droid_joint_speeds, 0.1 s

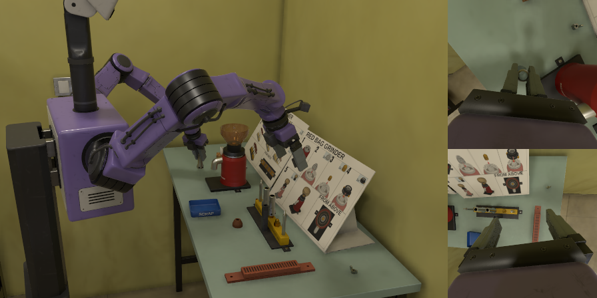R joints 152 39 34 106 96 63 27, 568 -229 333, 44 1 -90, 3 -100 0, 94. L joints 127 51 18 96 70 46 69, 562 448 88, 33 24 -91, 59 -81 0, 21. Torso joints 841. Base. Camera -103 -1210 814, 40 84 -36, 91 -42 1

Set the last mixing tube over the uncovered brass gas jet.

[0.00, 0.00, 0.01, -0.02, 0.01, 0.02, -0.03, 0.00, 0.43, -0.25, -0.14, 0.61, 0.00, 0.00, 0.09, 1.00, -0.009, 0.000, 0.000, 0.00]
